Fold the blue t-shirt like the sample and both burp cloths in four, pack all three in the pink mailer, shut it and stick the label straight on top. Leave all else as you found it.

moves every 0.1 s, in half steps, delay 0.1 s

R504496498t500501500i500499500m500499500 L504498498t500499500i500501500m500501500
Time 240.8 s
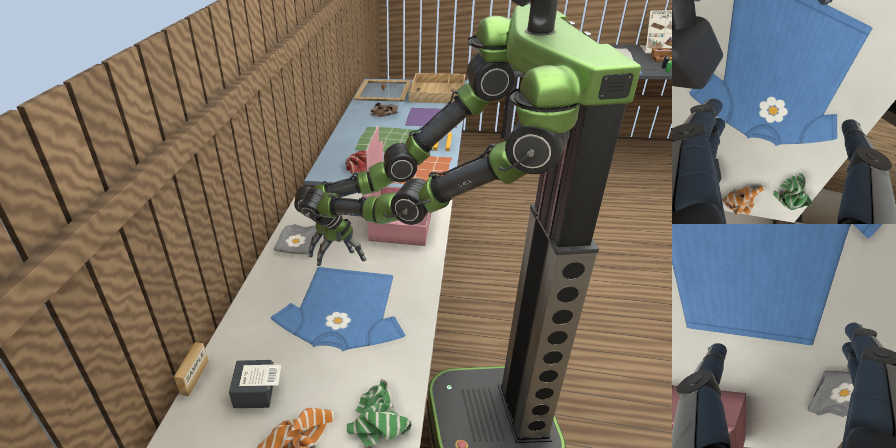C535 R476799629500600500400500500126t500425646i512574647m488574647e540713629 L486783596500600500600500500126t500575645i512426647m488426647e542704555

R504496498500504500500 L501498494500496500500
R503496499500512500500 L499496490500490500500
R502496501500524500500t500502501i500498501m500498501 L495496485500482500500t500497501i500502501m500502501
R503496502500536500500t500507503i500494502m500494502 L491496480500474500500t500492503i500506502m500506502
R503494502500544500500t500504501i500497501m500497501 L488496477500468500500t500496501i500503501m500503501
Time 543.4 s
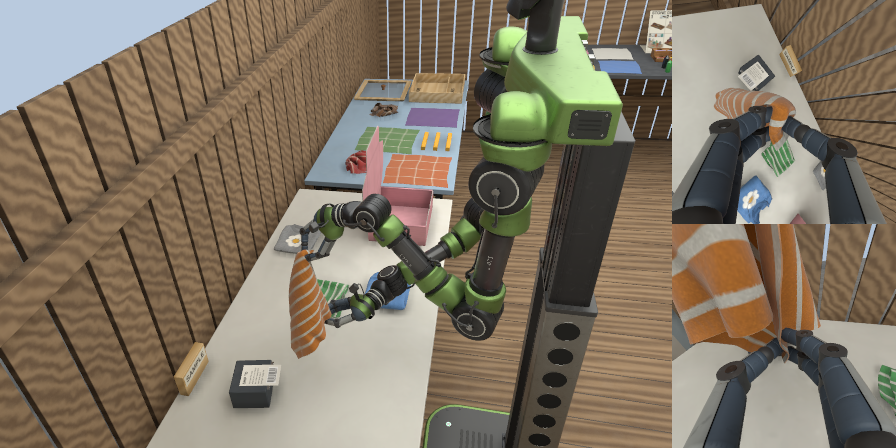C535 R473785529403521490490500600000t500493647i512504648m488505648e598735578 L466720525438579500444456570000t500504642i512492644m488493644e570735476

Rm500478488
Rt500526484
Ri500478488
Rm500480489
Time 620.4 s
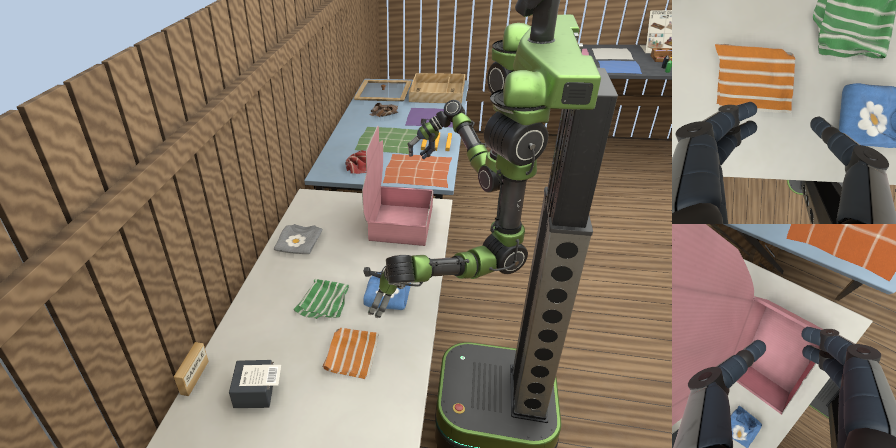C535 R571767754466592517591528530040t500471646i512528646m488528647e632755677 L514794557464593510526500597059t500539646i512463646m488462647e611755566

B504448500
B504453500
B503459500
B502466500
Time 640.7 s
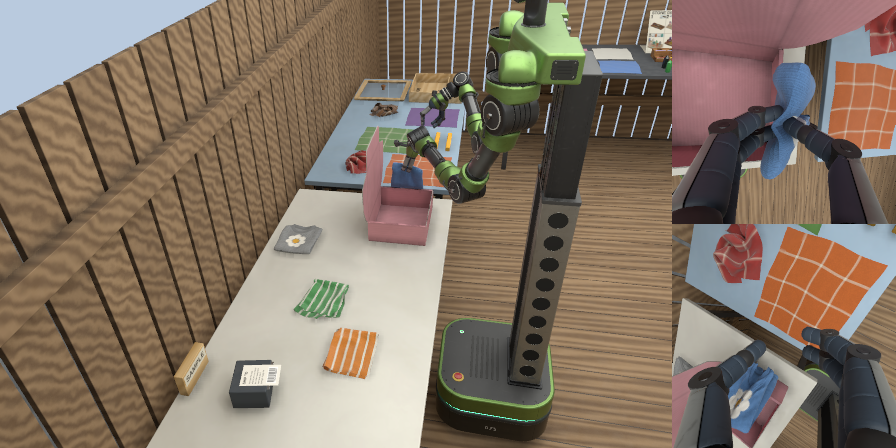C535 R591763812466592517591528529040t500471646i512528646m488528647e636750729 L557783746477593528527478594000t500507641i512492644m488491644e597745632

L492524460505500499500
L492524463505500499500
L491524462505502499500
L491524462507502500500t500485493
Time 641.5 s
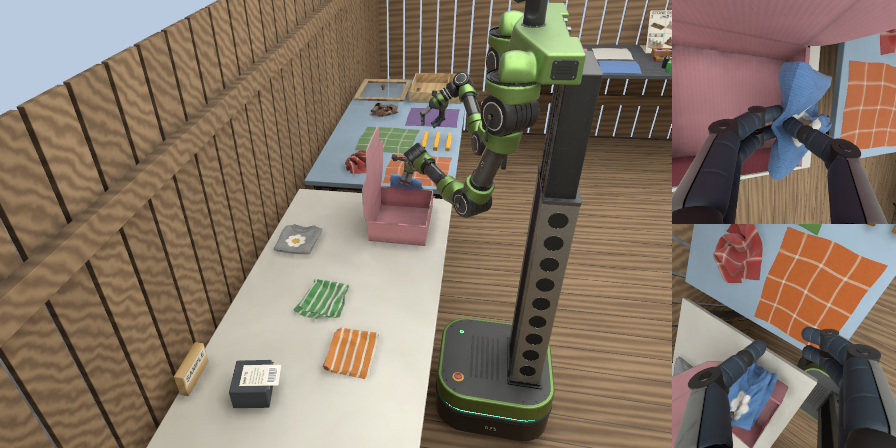C535 R591763812466592517591528529040t500471646i512528646m488528647e636750729 L554791735479591535528472592000t500507641i512491645m488490645e599750621

L495516474
L496510484
hold
hold
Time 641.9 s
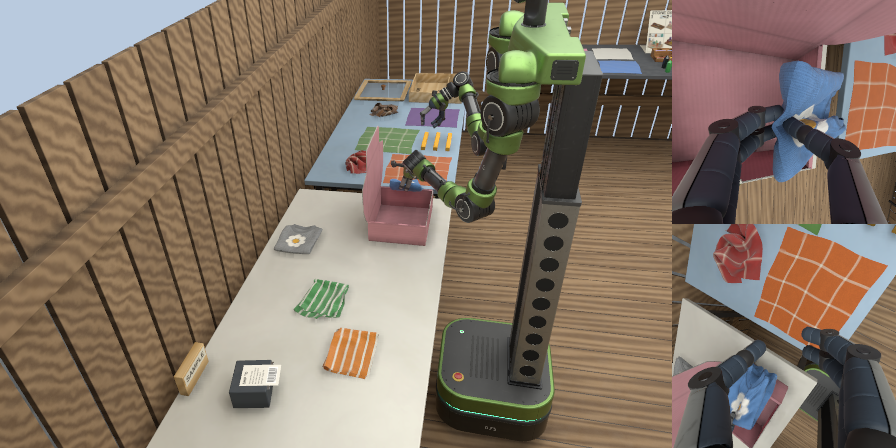C535 R591763812466592517591528529040t500471646i512528646m488528647e636750729 L553795730480591537528469591000t500507641i512491645m488490645e600751617

hold
hold
R502498497
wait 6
L501502491
L499506486
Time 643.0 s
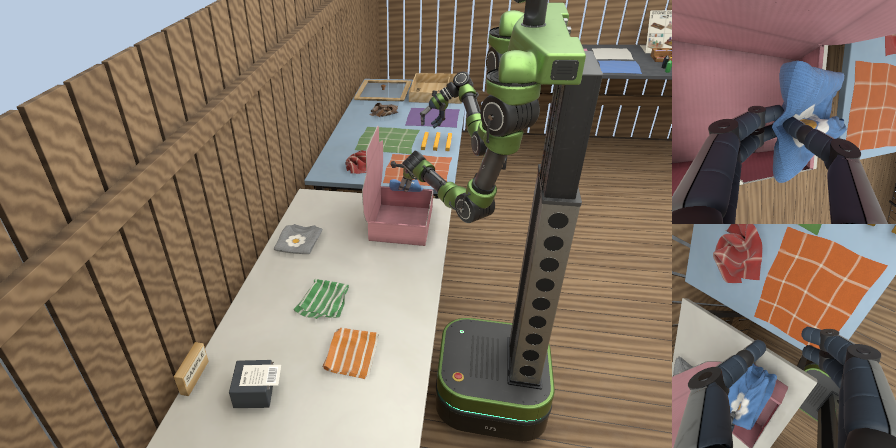C535 R591763812466592517591528529040t500471646i512528646m488528647e636750729 L553795730479591537528470591000t500507641i512491645m488490645e600751617

L497514477
L494518471
L492522467
L493524465
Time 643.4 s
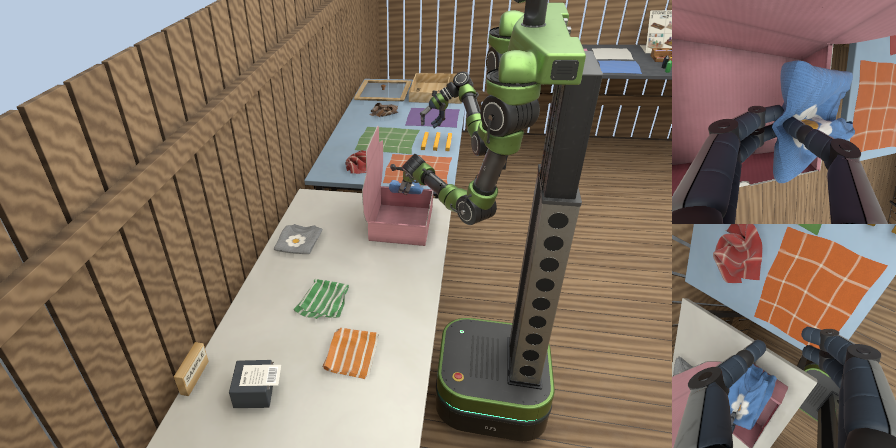C535 R591763812466592517591528529040t500471646i512528646m488528647e636750729 L552798726480591537528470591000t500507641i512491645m488490645e601752614

L493524465
L493524465
L493524465
L494524468
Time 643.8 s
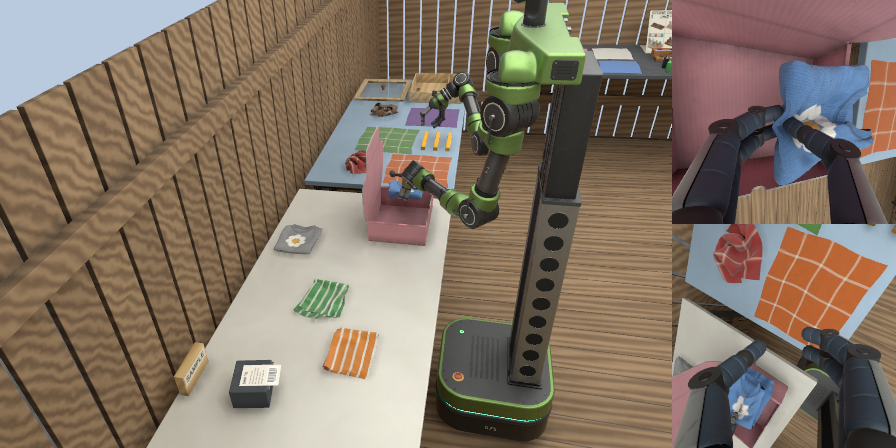C535 R591763812466592517591528529040t500471646i512528646m488528647e636750729 L551802722479591537528470591000t500507641i512491645m488490645e602753611

L494524468
L492524467497500501500
L492524467
L493526465495500501500
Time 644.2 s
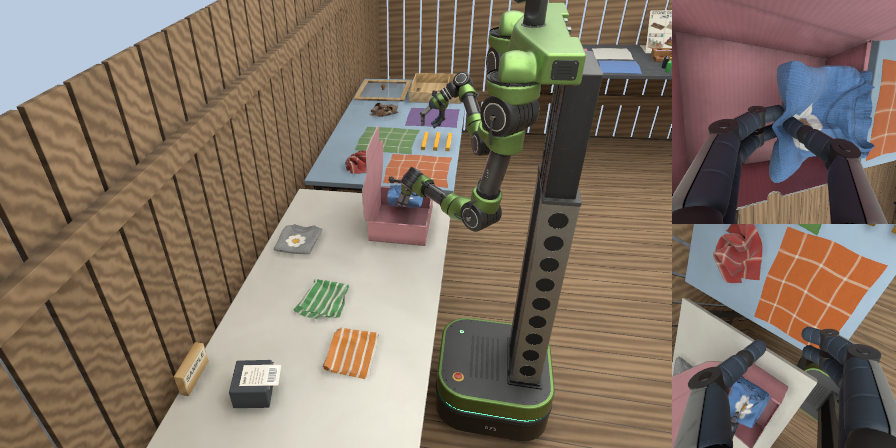C535 R591763812466592517591528529040t500471646i512528646m488528647e636750729 L550806716479591536528470591000t500507641i512491645m488490645e603753608

L495526466
L494526468495498501500
L493526470
L494526471496500502500
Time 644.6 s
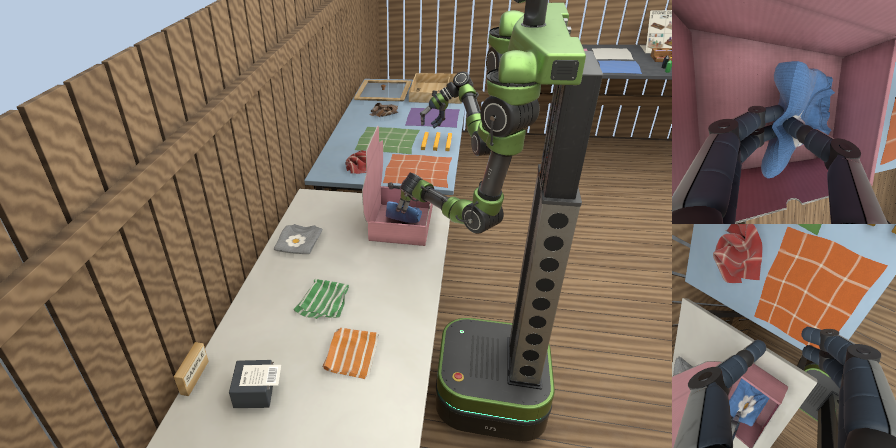C535 R591763812466592517591528529040t500471646i512528646m488528647e636750729 L549811711479592533528473592000t500507641i512491645m488490645e604754606

L494528471495500501500
L495530474495500501500
L495532474495498501500
L496534476495498501500
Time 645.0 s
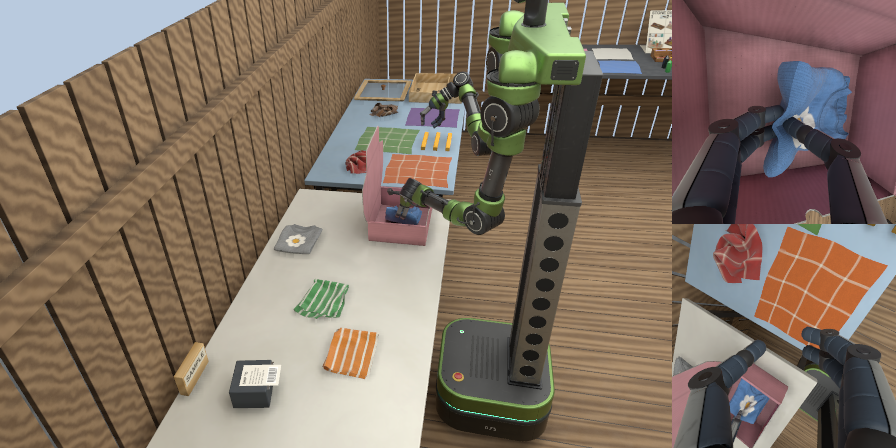C535 R591763812466592517591528529040t500471646i512528646m488528647e636750729 L547816706478593530528476593000t500507641i512491645m488490645e605754604

L496534479495498501500
L496536484493500503500
L498536487493500503500
L499536490493500503500
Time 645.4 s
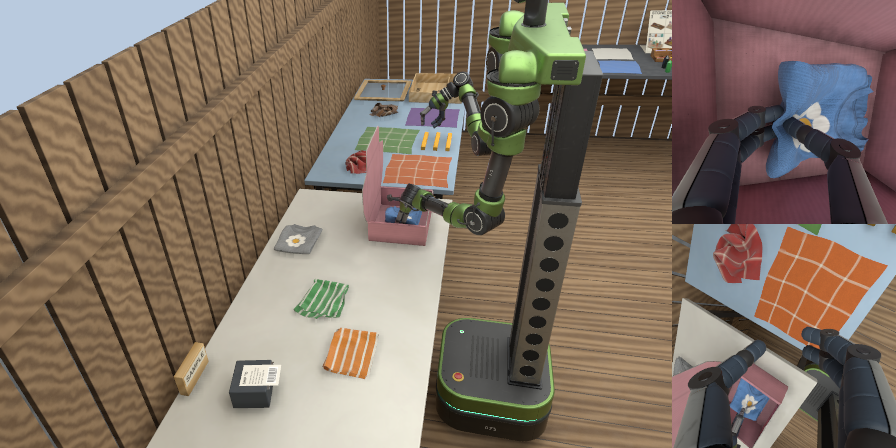C535 R591763812466592517591528529040t500471646i512528646m488528647e636750729 L546822704477593527527480594000t500507641i512491645m488490645e605754604

L501532491
L501526494496498500500
L502516497
hold
